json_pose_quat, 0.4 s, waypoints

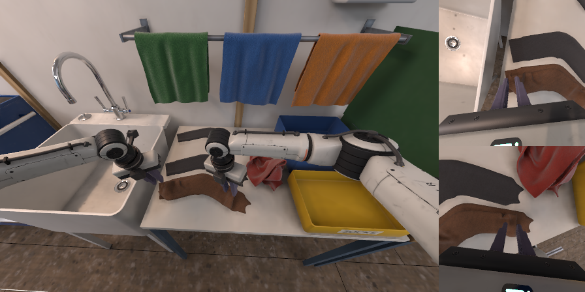R 426 -42 842, 1 -17 -99, -52 -84 14, 26. L 467 246 851, 21 -8 -97, 27 -95 14, 18. Base. Head 0 45. Camera 151 -1 1359, 71 0 -71, 0 -100 0
{"right": {"position": [0.426, -0.042, 0.842], "rotation": [0.079, 0.960, -0.267, 0.026], "gripper": 0.026}, "left": {"position": [0.467, 0.246, 0.851], "rotation": [0.057, 0.983, 0.143, 0.097], "gripper": 0.018}, "base": [0.000, 0.000, 0.000], "head": [0.000, 0.787]}

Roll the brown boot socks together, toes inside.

{"right": {"position": [0.406, -0.078, 0.834], "rotation": [0.000, 0.949, -0.314, 0.033]}, "left": {"position": [0.467, 0.247, 0.861], "rotation": [0.056, 0.983, 0.144, 0.097]}, "head": [0.002, 0.787]}
